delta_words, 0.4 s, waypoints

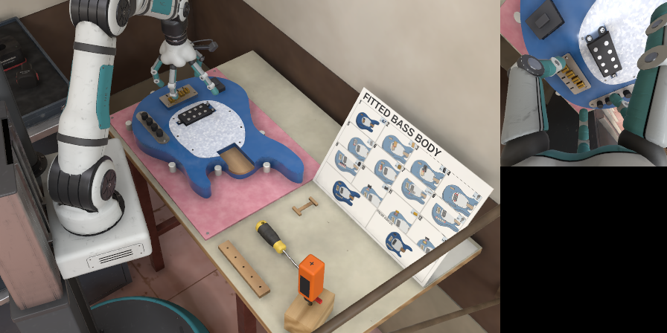R -223 1219 1437, -1 100 0, -76 -1 -65, 98, tips 0 -57 147, 113 -36 129, 34 46 147, -33 46 147, -112 -37 130. Base. Camera 1354, -1 74 67, 100 2 0

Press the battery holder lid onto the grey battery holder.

R left 37 up 14 near 33 tipright 1i500500500m500500500r500500500l498499498 B500500500
